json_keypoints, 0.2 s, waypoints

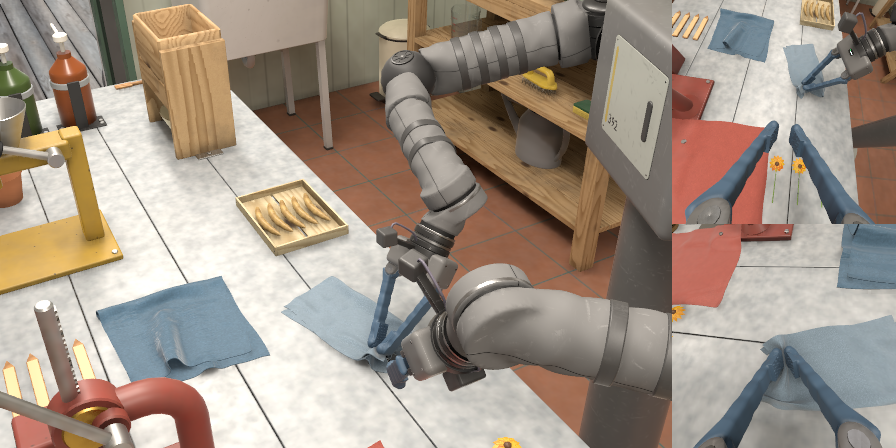R 505 146 879, 49 38 -79, 60 -80 -1, 2. L 501 349 1021, 21 -58 -79, -94 -34 0, 18. Camera 640 1046 1701, -7 -83 -55, -99 10 -3
{"right": {"points": [445.9, 100.4, 973.5, 498.0, 154.6, 879.4, 511.5, 136.9, 879.2]}, "left": {"points": [475.5, 418.5, 1115.2, 483.1, 342.7, 1020.5, 518.6, 355.7, 1020.5]}}

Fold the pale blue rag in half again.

{"right": {"points": [446.5, 99.4, 977.8, 498.9, 153.0, 883.5, 511.7, 136.2, 883.4]}, "left": {"points": [475.7, 418.4, 1115.0, 483.3, 342.7, 1020.3, 518.8, 355.6, 1020.3]}}
